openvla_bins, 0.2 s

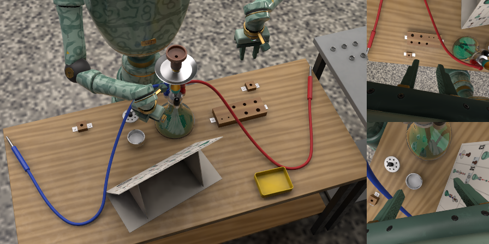R -120 -11 1805, 5 37 93, 89 41 -21, 100. L 232 -239 1726, -2 54 84, -98 14 -11, 36. Base. Camera 1719, 3 -55 -84

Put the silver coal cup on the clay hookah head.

125 139 155 138 88 64 233 128 128 128 128 128 128 83 128 128 128
